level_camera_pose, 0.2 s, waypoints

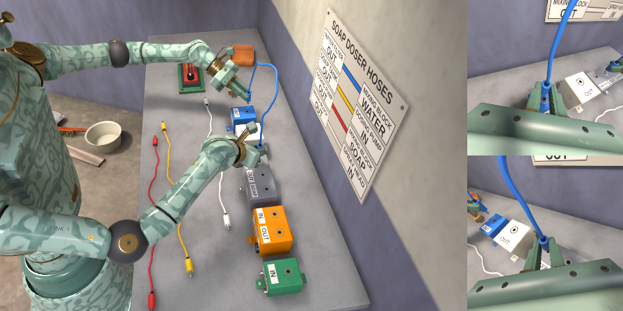R 72 714 692, 55 57 61, 75 0 -66, 16. L 42 697 942, 76 54 -35, -43 2 -90, 16. Base. Camera 1690, 0 73 68, 100 0 0
R518679423555557561575500434016 L510674486576554465457502410016 B500500500

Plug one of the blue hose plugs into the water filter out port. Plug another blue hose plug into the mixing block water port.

R521680424556555562573502432000 L512675486577553465458500409000
